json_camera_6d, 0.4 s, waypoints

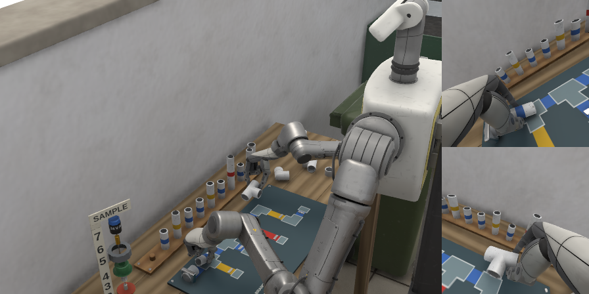R 116 129 1989, -16 95 25, -83 -27 49, 18, tips 14 25 134, 16 69 135, 7 48 68, -11 46 60. L -54 340 1746, 9 80 59, 82 28 -50, 11, tips 15 -31 134, 16 -68 135, 7 -48 67, -11 -47 60. Base. Camera 1245, -4 -85 -52
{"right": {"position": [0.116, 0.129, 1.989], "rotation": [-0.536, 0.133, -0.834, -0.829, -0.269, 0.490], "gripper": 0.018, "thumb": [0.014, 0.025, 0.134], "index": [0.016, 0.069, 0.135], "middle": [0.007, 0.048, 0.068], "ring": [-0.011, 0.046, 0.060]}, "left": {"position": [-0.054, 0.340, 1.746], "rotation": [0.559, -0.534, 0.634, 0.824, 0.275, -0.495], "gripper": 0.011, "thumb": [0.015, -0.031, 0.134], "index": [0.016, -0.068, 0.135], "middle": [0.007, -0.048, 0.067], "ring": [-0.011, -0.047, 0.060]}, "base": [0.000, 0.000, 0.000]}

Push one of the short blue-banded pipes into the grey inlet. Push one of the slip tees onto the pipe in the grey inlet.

{"right": {"position": [0.071, 0.186, 1.915], "rotation": [-0.535, 0.133, -0.835, -0.830, -0.268, 0.489], "gripper": 0.002, "thumb": [0.014, 0.040, 0.131], "index": [0.018, 0.055, 0.131], "middle": [0.007, 0.048, 0.068], "ring": [-0.011, 0.046, 0.060]}, "left": {"position": [-0.060, 0.353, 1.743], "rotation": [0.546, -0.617, 0.567, 0.824, 0.272, -0.498], "gripper": 0.000, "thumb": [0.014, -0.045, 0.130], "index": [0.019, -0.054, 0.130], "middle": [0.007, -0.048, 0.067], "ring": [-0.011, -0.047, 0.060]}, "base": [0.000, 0.000, 0.000]}
